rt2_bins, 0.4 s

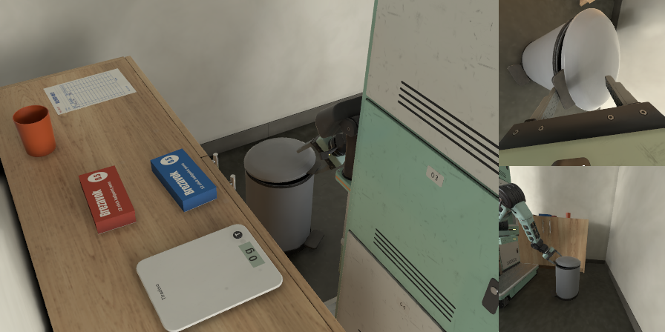R 682 -57 402, 60 38 -70, 59 38 71, 84. Camera -548 799 1589, 69 -35 -63, -47 -88 -2

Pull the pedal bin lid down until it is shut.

0 127 127 116 131 124 128 61
